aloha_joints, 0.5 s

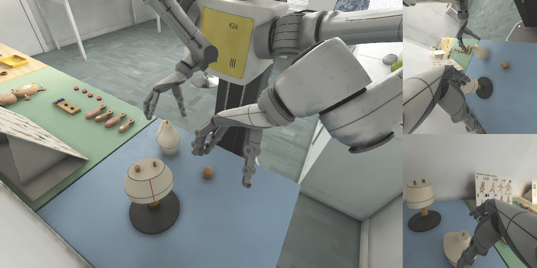R joints 123 17 -108 134 -119 86 7, 430 4 156, 33 29 -90, 83 -54 14, 104, tips 9 -10 133, 25 112 135, 7 113 135, -11 113 131. L joints 114 91 -122 105 -39 48 82, 561 314 271, 40 7 -92, 14 98 13, 104, tips 9 9 133, 25 -112 135, 7 -112 135, -11 -112 131. Torso joints 600. Base. Camera 811 430 602, -59 -43 -68, -62 78 5
[1.982, 1.584, -2.122, 1.826, -0.677, 0.836, 1.423, 1.00, 0.009, 0.009, 0.133, 0.025, -0.112, 0.135, 0.007, -0.112, 0.135, -0.011, -0.112, 0.131, 2.151, 0.303, -1.880, 2.333, -2.076, 1.498, 0.126, 1.00, 0.009, -0.010, 0.133, 0.025, 0.112, 0.135, 0.007, 0.113, 0.135, -0.011, 0.113, 0.131, 0.600, 0.000, 0.000, 0.000]

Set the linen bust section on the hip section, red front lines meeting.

[1.982, 1.583, -2.122, 1.826, -0.677, 0.836, 1.424, 1.00, 0.008, 0.009, 0.133, 0.025, -0.112, 0.135, 0.007, -0.112, 0.135, -0.011, -0.112, 0.131, 2.201, 0.214, -1.901, 2.302, -1.977, 1.483, 0.090, 1.00, 0.009, -0.010, 0.133, 0.025, 0.112, 0.135, 0.007, 0.113, 0.135, -0.011, 0.113, 0.131, 0.600, 0.000, 0.000, 0.000]
